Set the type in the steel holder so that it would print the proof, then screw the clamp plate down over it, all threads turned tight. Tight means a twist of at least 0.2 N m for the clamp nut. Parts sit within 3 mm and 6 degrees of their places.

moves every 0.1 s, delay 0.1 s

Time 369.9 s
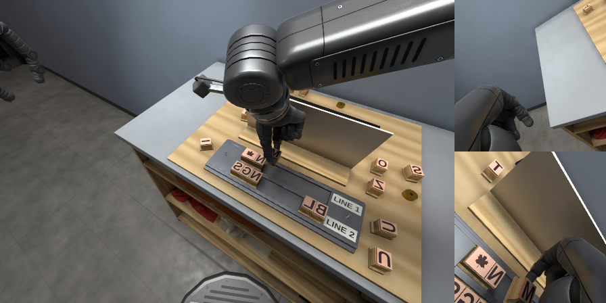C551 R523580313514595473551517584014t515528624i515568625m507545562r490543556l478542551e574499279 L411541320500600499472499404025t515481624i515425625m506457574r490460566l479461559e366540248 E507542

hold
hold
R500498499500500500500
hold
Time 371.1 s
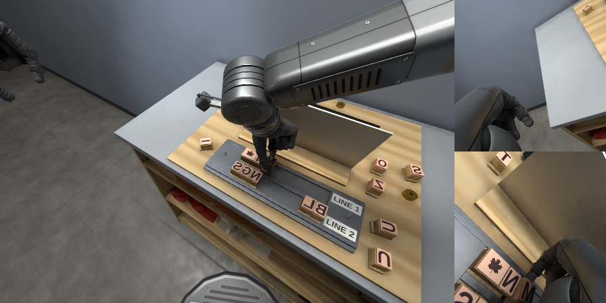C551 R523588314514595472553517583014t515527624i516567625m507545562r490543556l478542551e572504284 L411541320500600499472499404025t515481624i515425625m506457574r490460566l479461559e366540249 E507542

hold
R500500502
R501499502
R501499502
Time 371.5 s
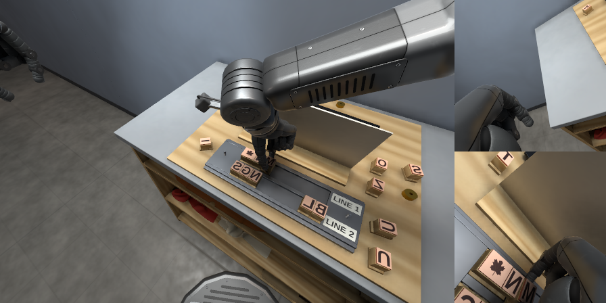C551 R522589315514595472553517583014t514527624i516567625m507545562r490543556l478542551e572506286 L410541319500600500472500404025t515481624i515425625m506457574r490460566l479461559e366540249 E507542

R501500502501499500500t502511497i501491497
R500500501503499499500
R499501499505500498500
R499501497505500497500
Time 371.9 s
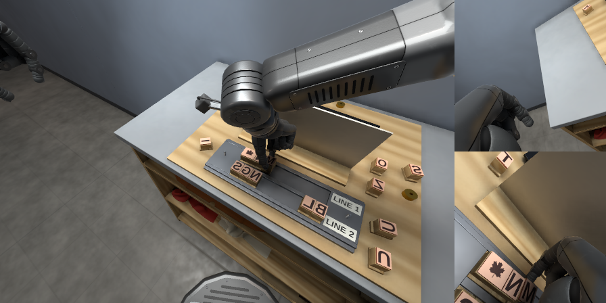C551 R523589316515596476553513584014t514527624i515567625m507545562r490543556l478542551e571506285 L410541319500600499472499404025t515481624i515425625m506457574r490460566l479461559e365540249 E507542

R499501496505500497500t502508499i501493499
R498500496505500497500t500502500i500497500
R499499496505500497500t500499500i500500499
R500499498t500498500i501500500
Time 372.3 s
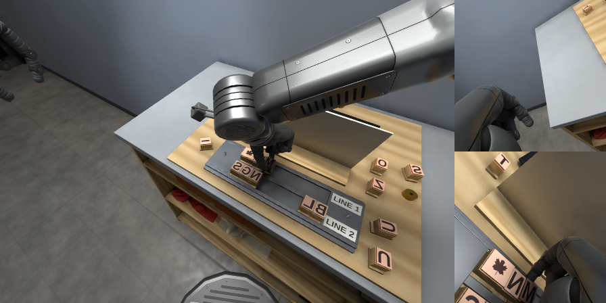C551 R522590315520596482553505584016t514527624i515569625m507545562r490543556l478542551e567504285 L410541319500600499472499404025t515481624i515425625m506457574r490460566l479461559e366540248 E507542

Rt500497500i501501500
Rt500497500i500502500
R502499500
Rt500497500i500502500m500500501r500499501l500500501
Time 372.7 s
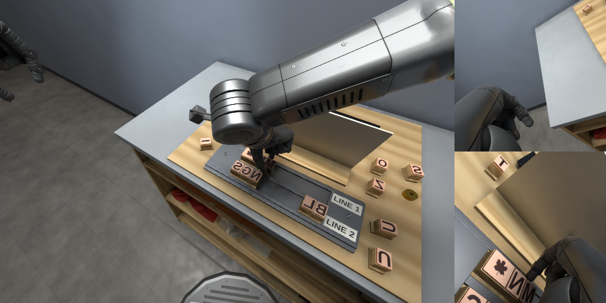C551 R522590315520596483553504585019t514524624i515570625m507545562r490543556l478542551e567504285 L411541319500600499472499404025t515481624i515425625m506457574r490460566l479461559e366540249 E507542

R501499499m500499505r500498504l501498503
Rt501498500m500498507r500499503l500499503
Ri500501500m500498508r500499506l500498505
Rm499500506l500500503
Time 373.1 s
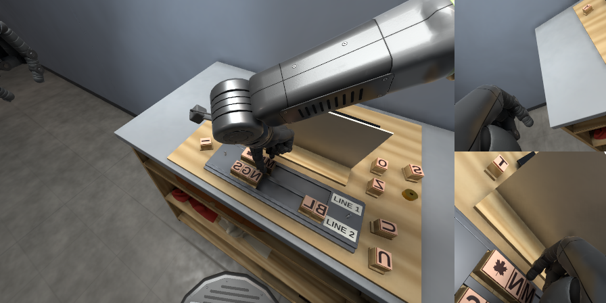C551 R522590315520596483553504585021t514521624i515572625m507543568r490542559l478541554e567504285 L411541319500600499472499404025t515481624i515425625m506457574r490460566l479461559e366540249 E507542

R502500499m499501504l500500503
Rt500499500r500500502l501500502
Rm500500501r500500502
hold
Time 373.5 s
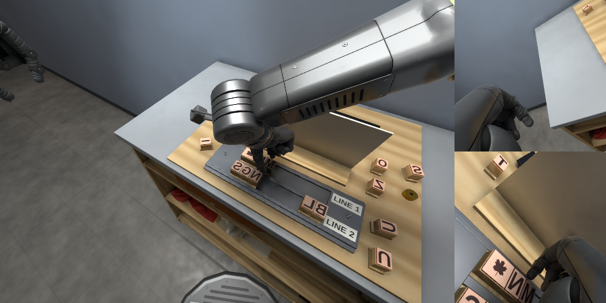C551 R522590315520596483553504585022t515521624i515573625m506543573r490541565l479539559e567504285 L411541319500600499472499404025t515481624i515425625m506457574r490460566l479461559e366540249 E507542

Rr500499501l500499501
hold
R501494499
R501485499t500499500
R499473496500497499500t500503500i499497500m500500501r500500501
R495462491500491499500t500504500i500497500m500500501r500501500e503480484
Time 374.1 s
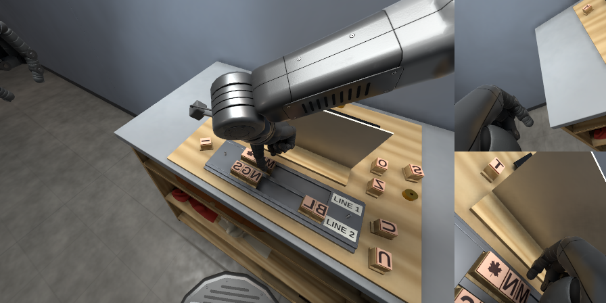C551 R522585314521596483552504585022t515521624i515573625m506543574r490540565l478539559e569502283 L411541319500600499472499404025t515481624i515425625m506457574r490460566l479461559e366540248 E507542

R493453489500486498500t500501500i500500501r500500501e505476479
R493447491500484498500t500501500i500499500e508478478
R497446497499484497500t500505499i500495499m500500499r500500499l501500499e512483480
R502446505499484497500t500501500i500498500m500501500r499500500l501500500e514487482
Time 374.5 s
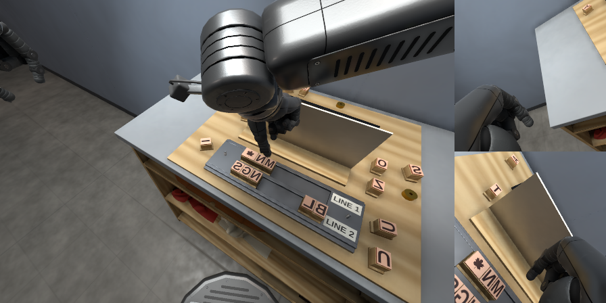C551 R520564312527596488533502594017t515524624i515570625m506543574r490540566l479539559e572493275 L411541320500600499472499404025t515481624i515425625m506457574r490460566l479461559e366540249 E507542

R508451516499483497500t500504499i500495499m500500499r500500499e517492486
R515459528500483498500t500499500i500501500m500500501r500500501l500500501e520499491
R521470537500483497500t500498501
R525483543501483497500t500497501i500502501
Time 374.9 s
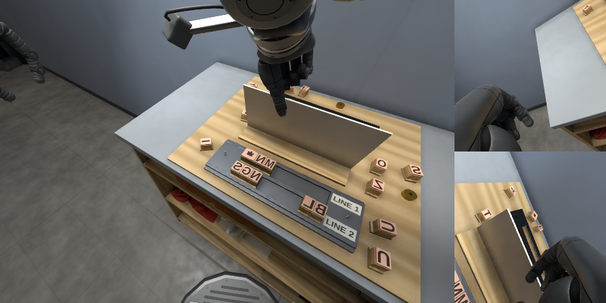C551 R525547323533594494510502599016t515525624i515569625m506543574r490540566l479539560e581493271 L411541320500600500472500404025t515481624i515425625m506457574r490460566l479461559e366540249 E507542

R527494546501483497500
R527502546501483497500e519518508
R527508546501483497500e517519508
R527512545502483497500e516521509
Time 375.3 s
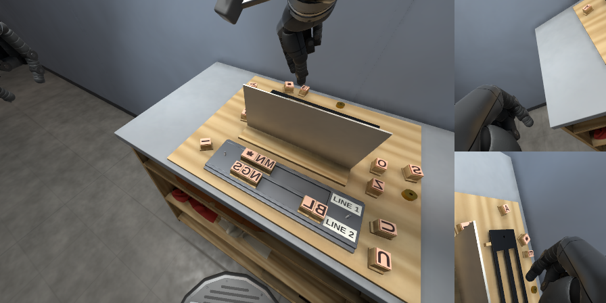C551 R534547340537593502489502599018t515524624i515570626m506543574r490540566l479539560e587498273 L410541320500600500472500404025t515481624i515425625m506457574r490460566l479461559e365540249 E507542

R527516544502483497500e516524510
R527518543502483497500e515525510
R526521542502483497500e513526511
R526523542502483498500e512528511
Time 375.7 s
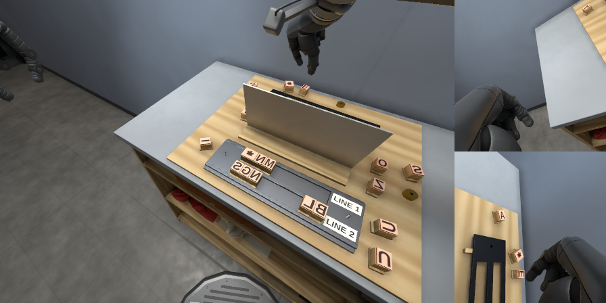C551 R545553359539591513466501594018t515524624i515570626m506543574r490540566l479539560e593507277 L410541319500600499472500404025t515481624i515425625m506457574r490460566l479461559e365540248 E507542

R525525540502484498500e509528511
R524527540502483498500e505528512
R523528539503483498500
R523530538503483498500
